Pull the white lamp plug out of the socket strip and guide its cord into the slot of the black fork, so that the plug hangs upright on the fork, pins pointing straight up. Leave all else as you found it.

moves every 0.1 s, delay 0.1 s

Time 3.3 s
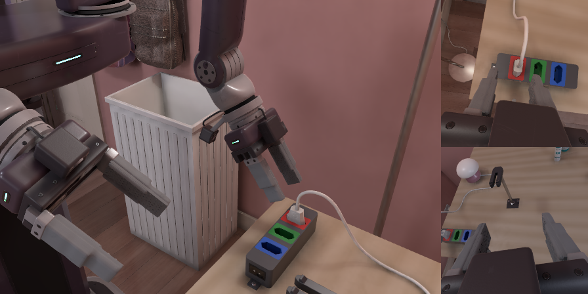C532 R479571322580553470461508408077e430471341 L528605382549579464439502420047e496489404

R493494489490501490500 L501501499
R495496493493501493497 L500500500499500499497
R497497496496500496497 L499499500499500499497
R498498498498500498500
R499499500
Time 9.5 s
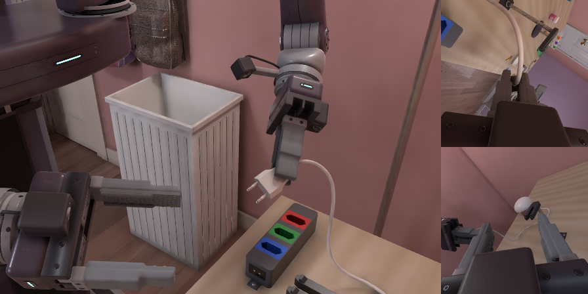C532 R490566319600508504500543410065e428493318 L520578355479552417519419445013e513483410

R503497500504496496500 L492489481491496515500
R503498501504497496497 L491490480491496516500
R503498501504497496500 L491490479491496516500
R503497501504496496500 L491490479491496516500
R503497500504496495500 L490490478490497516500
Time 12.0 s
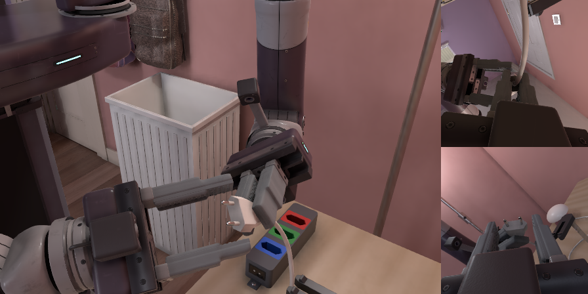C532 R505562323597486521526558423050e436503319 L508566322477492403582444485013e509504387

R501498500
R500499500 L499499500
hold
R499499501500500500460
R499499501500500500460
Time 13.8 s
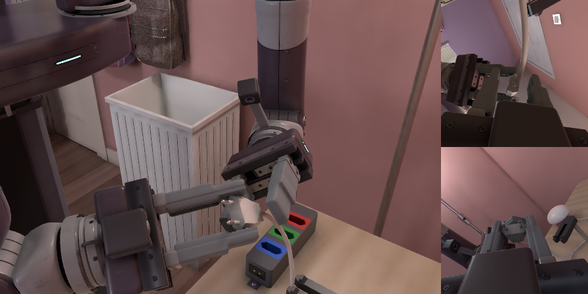C532 R506562323597485521526558423034e437504319 L508566322476492403581444485042e509504387

L501500511
R499498500499500501500 L503501522
R499498501497501503500 L505503532
R499498501495503505500 L507505540
R500498500492506508500 L507507542499500501500
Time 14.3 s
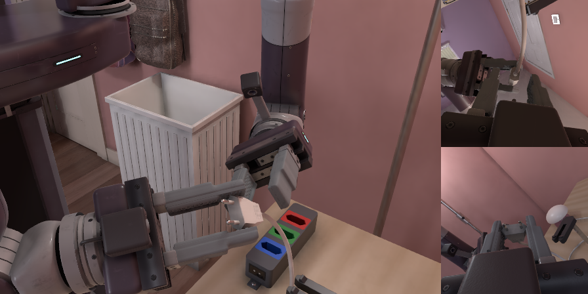C532 R506561323597488521524557421034e436502319 L509567331477492403581444485042e513505394

R500498500489508510500 L505508542
R499498500487508512500 L504508540
R499497499487508512500 L503507533
R500497499488508512500 L502505523
R501497498488508512500 L501503512
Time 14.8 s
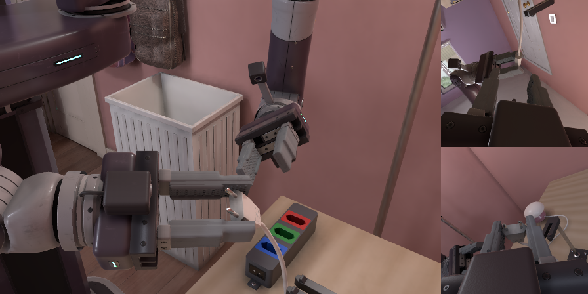C532 R506561323599509508504542410034e435489325 L513572352477492403582445485042e520509411

R500497498487508512500 L500501504
R500497498487508512500
R500497499488508511500 L498499500
R500498499488508511500
R501498499488509512500
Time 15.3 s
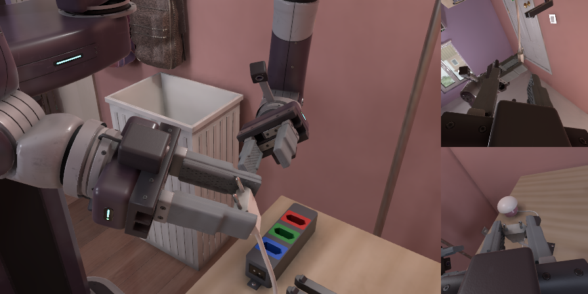C532 R507560322594531487481516403034e433475337 L513573355477492403582445485042e520510414

R501499499488509512500
R501499498487508512500
R501500498487508512500
R502501499487509511500
R502502500487509511500
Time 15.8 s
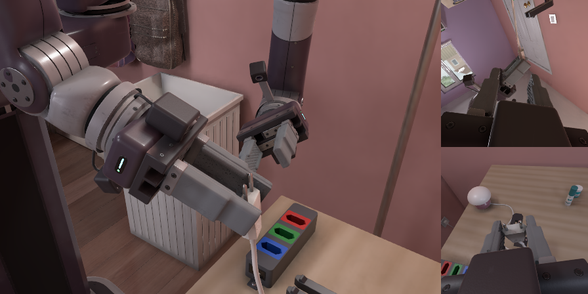C532 R508560321583545467467491406034e434470346 L513573355477492403582445485042e520510414

R502503500487508512500
R502504500489507510500
R502506501491506508500
R503508501496504504500
R504510501503502499500
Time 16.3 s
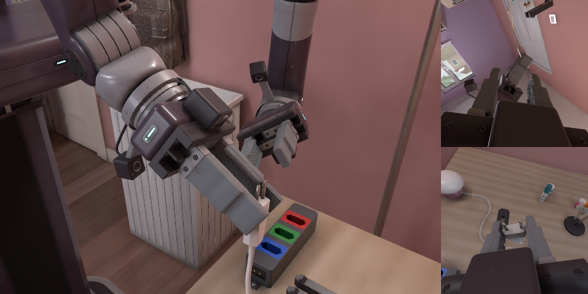C532 R510563321568550446460465416034e440472354 L513573355477492403582445485042e520510414

R505513501509501496500
R506515502513500494500
R506516502516499492500
R506515502516499491500
R505513502514500493500
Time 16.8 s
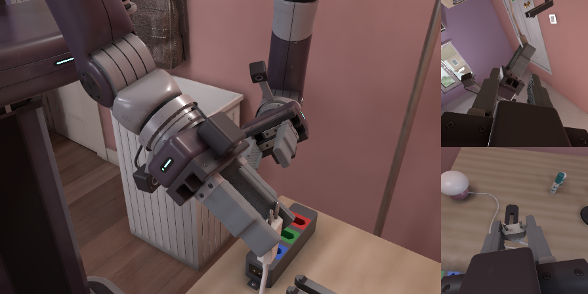C532 R514571322572554455456486412034e443479350 L513573355477492403582445485042e520510414

R503509502510500495500
R501505501505499497500
R499501500502499499500
R499499500
hold
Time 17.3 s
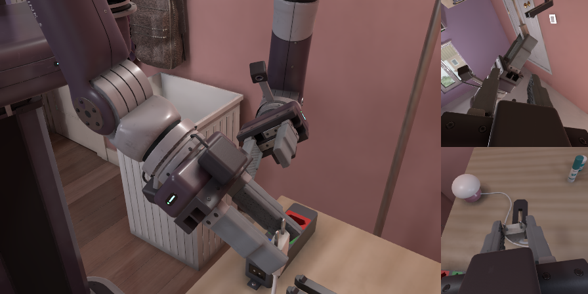C532 R515575323575554462456499410034e443481348 L513573355477492403582445485042e520510414

hold
R501499498
R504499495
R507499492
R509499491
R511499491
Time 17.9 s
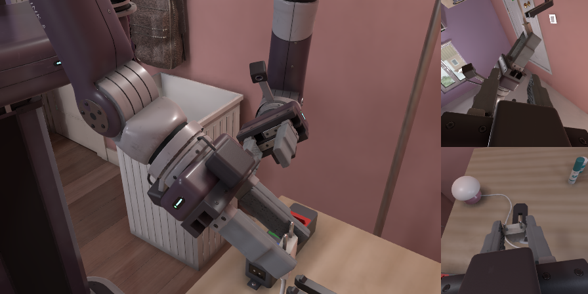C532 R518575320575555463456499410034e444482347 L513573355477492403582445485042e520510414

R511499491
R510499491
R509499491
R507501493
R505503496
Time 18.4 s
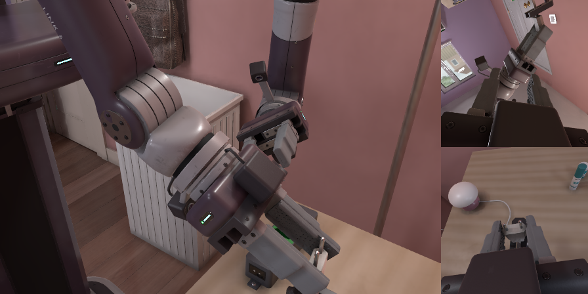C532 R524575316575555463456500410034e446484344 L513573355477492403582445485042e520510414

R502504498
hold
R498501500
hold
hold
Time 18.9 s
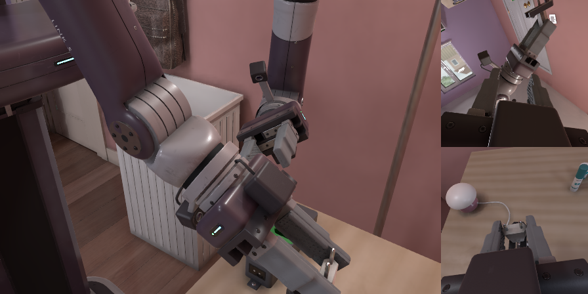C532 R526577315575554463456500410034e447487344 L513573355477492403582445485042e520510414

R498500500500500500526 L499499500
hold
R499499500
hold
R497497501
R492494503
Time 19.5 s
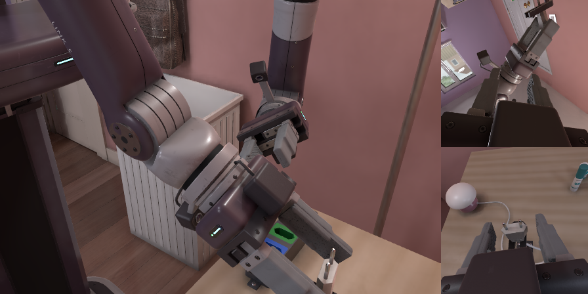C532 R526577315575554462456499410060e447486344 L513573355477492403582445485042e520510414

R485489507500500500505
R478484511
R474481513500500500504
R472479513
R476483511
